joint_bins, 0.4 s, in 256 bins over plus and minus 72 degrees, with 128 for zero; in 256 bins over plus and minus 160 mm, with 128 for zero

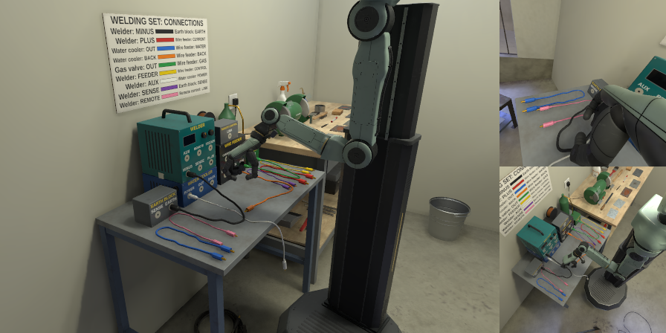R joints 77 -8 117 33 -85 -27, 299 -329 967, 18 20 -96, 76 -65 1, 17, tips 22 31 128, 23 81 130, 8 53 90, -13 49 79. Torso joints 799. Base. Camera 1125 482 1480, -68 -63 -37, -68 73 0

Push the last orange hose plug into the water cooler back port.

150 121 114 139 146 134 38 128 128 128 128 128 128 128 128 128 128 128 128 128 128 128 128
